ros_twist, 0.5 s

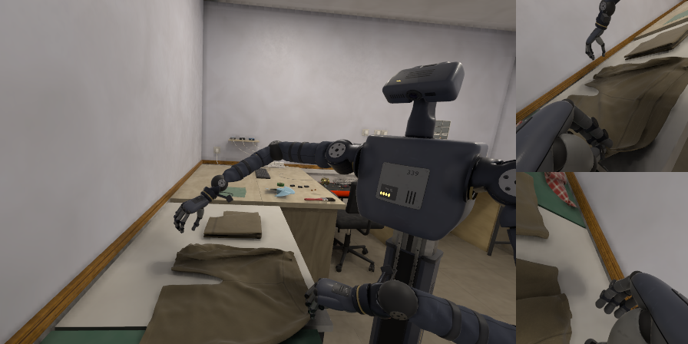R 510 -599 104, 23 -14 -96, 96 17 21, 41, tips 15 19 124, 21 74 126, 4 75 126, -13 76 122, -28 78 109. L 367 -63 54, -4 -42 -91, -37 85 -38, 0, tips 10 -51 120, 21 -56 126, 4 -59 128, -13 -47 122, -28 -49 109. Base. Camera 871 258 532, -62 -76 -20, -78 63 6

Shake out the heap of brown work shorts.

right_twist: {linear: {x: 0.000, y: 0.000, z: -0.002}, angular: {x: 0.00, y: 0.00, z: 0.00}}
right_gripper: {position: 0.041}
right_thumb: {thumb_x: 0.000, thumb_y: 0.000, thumb_z: 0.000}
right_index: {index_x: 0.000, index_y: 0.000, index_z: 0.000}
right_middle: {middle_x: 0.000, middle_y: 0.000, middle_z: 0.000}
right_ring: {ring_x: 0.000, ring_y: 0.000, ring_z: 0.000}
right_little: {little_x: 0.000, little_y: 0.000, little_z: 0.000}
left_twist: {linear: {x: 0.000, y: 0.000, z: -0.001}, angular: {x: 0.00, y: 0.00, z: 0.00}}
left_gripper: {position: 0.000}
left_thumb: {thumb_x: 0.000, thumb_y: 0.000, thumb_z: 0.000}
left_index: {index_x: 0.000, index_y: 0.000, index_z: 0.000}
left_middle: {middle_x: 0.000, middle_y: 0.000, middle_z: 0.000}
left_ring: {ring_x: 0.000, ring_y: 0.000, ring_z: 0.000}
left_little: {little_x: 0.000, little_y: 0.000, little_z: 0.000}
cmd_vel: {linear: {x: 0.000, y: 0.000}, angular: {z: 0.000}}
